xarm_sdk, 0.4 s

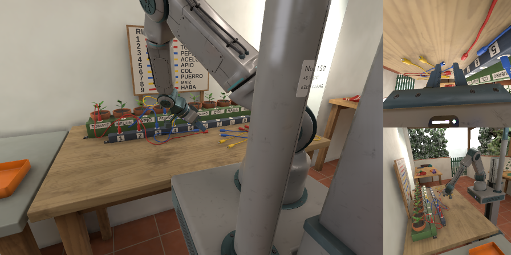R 500 3 61, 13 -69 -71, 98 20 -1, 25. Base. Camera -228 299 367, 88 -30 -36, -32 -95 1
arm.set_servo_cartesian([499.7, 2.5, 60.7, -179.0, 45.0, 102.4])
arm.set_gripper_position(196)
base.move(0.0, 0.0, 0.0)

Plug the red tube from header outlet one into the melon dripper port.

arm.set_servo_cartesian([532.2, -20.7, 42.9, -179.2, 45.0, 102.8])
base.move(-0.1, 0.0, 0.0)
